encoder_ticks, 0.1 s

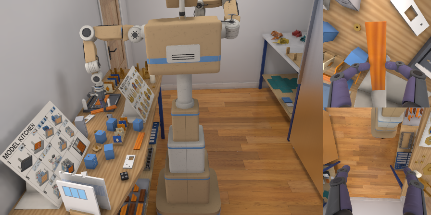R joints 116 10 -101 90 -84 25 79, 393 -120 398, 0 0 -100, 0 100 0, 126, tips 0 -74 146, 0 74 147. L joints -7 98 -110 111 27 -10 -70, -71 545 117, 0 0 -100, 88 48 -1, 31, tips 0 25 130, 0 -23 130. Torso joints 752. Base. Camera -1560 -13 959, 87 10 -49, 7 -99 -7
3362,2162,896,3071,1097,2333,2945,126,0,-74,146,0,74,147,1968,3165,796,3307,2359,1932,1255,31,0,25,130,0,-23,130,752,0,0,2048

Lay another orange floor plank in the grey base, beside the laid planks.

3363,2163,898,3074,1097,2333,2947,126,0,-74,146,0,74,147,1967,3164,794,3307,2362,1932,1254,16,0,16,126,0,-10,124,752,19,5,2048
